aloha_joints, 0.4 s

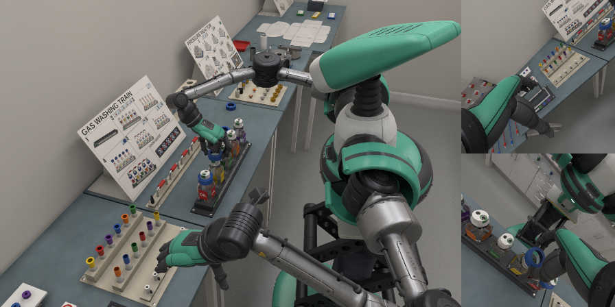R joints 102 23 -96 71 124 -111 -127, 465 -102 164, -1 0 -100, -100 1 1, 42, tips 15 18 124, 24 74 125, 6 75 125, -10 42 56, -22 42 51. L joints 109 107 -75 116 105 -79 -8, 378 433 298, -1 0 -100, -94 34 1, 96, tips 15 12 123, 21 -106 124, 4 -106 125, -13 -107 122, -28 -104 102. Torso joints 238. Base. Camera 231 828 908, 15 -77 -62, -98 -18 -2
[1.909, 1.864, -1.310, 2.024, 1.827, -1.376, -0.144, 1.00, 0.015, 0.012, 0.123, 0.021, -0.106, 0.124, 0.004, -0.106, 0.125, -0.013, -0.107, 0.122, -0.028, -0.104, 0.102, 1.779, 0.406, -1.681, 1.240, 2.168, -1.944, -2.223, 0.43, 0.015, 0.018, 0.124, 0.024, 0.074, 0.125, 0.006, 0.075, 0.125, -0.010, 0.042, 0.056, -0.022, 0.042, 0.051, 0.238, 0.000, 0.000, 0.000]

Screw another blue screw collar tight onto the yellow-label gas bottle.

[1.909, 1.864, -1.310, 2.024, 1.827, -1.376, -0.144, 1.00, 0.015, 0.012, 0.123, 0.021, -0.106, 0.124, 0.004, -0.106, 0.125, -0.013, -0.107, 0.122, -0.028, -0.104, 0.102, 1.771, 0.407, -1.680, 1.233, 2.163, -1.941, -2.238, 0.28, 0.018, 0.038, 0.120, 0.023, 0.064, 0.123, 0.006, 0.065, 0.122, -0.010, 0.042, 0.056, -0.021, 0.042, 0.051, 0.238, 0.000, 0.000, 0.000]
